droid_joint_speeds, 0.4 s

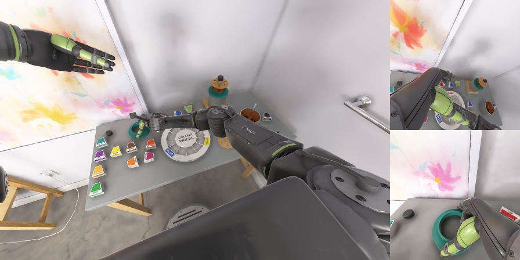R joints 67 2 -100 53 26 -26 118, 633 119 27, 13 64 -75, 98 -18 1, 72, tips 15 -12 123, 15 105 123, 6 43 74, -10 40 66, -21 39 60. L joints 70 32 -28 105 77 -88 91, 503 72 444, -9 -87 -48, -95 -8 31, 96, tips 15 12 123, 21 -106 124, 4 -106 125, -13 -107 122, -28 -104 102. Torso joints 446. Base. Camera 95 -24 607, 57 -21 -80, -34 -94 0

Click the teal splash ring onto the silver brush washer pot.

[-0.01, -0.01, 0.00, -0.02, 0.00, 0.01, 0.00, 0.35, 0.000, 0.026, 0.005, -0.003, -0.030, 0.005, 0.000, 0.000, 0.000, 0.000, 0.000, 0.000, 0.000, 0.000, 0.000, 0.00, 0.00, 0.00, 0.00, 0.00, 0.00, 0.00, 0.00, 0.000, 0.000, 0.000, 0.000, 0.000, 0.000, 0.000, 0.000, 0.000, 0.000, 0.000, 0.000, 0.000, 0.000, 0.000, 0.000, 0.000, 0.000, 0.000]
